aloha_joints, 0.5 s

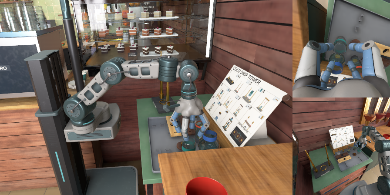R joints 102 -82 41 55 -9 81 -73, 499 -320 148, 6 0 -100, 48 88 3, 68, tips 0 -43 158, 44 0 157, 0 43 158, -43 0 158. Torso joints 473. Camera 300 -1021 625, 3 91 -41, 100 -6 -4
[1.785, -1.428, 0.708, 0.957, -0.157, 1.422, -1.273, 0.42, 0.000, -0.043, 0.158, 0.044, 0.000, 0.157, 0.000, 0.043, 0.158, -0.043, 0.000, 0.158, 0.473]

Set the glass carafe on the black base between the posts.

[1.739, -1.396, 0.762, 0.934, -0.027, 1.451, -1.232, 0.42, 0.000, -0.043, 0.157, 0.044, 0.000, 0.158, 0.000, 0.044, 0.158, -0.043, 0.000, 0.158, 0.473]
